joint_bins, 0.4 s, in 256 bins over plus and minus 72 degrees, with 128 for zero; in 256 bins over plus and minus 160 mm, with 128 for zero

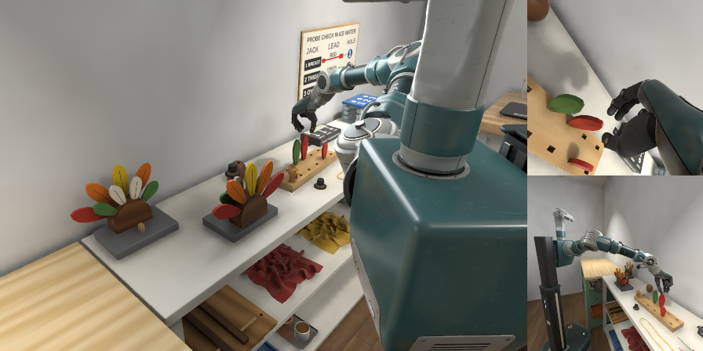R joints 65 126 -97 69 118 -29 -37, 71 -838 146, -21 -28 -94, 82 -57 -1, 26, tips 15 26 125, 24 67 125, 7 67 126, -10 40 66, -22 39 60. Torso joints 712. Base. Camera 244 363 619, -2 -88 -48, -100 2 0

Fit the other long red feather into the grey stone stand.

127 128 128 129 128 128 129 69 128 128 128 128 128 128 128 128 128 128 128 128 128 128 128 128 128 128 128
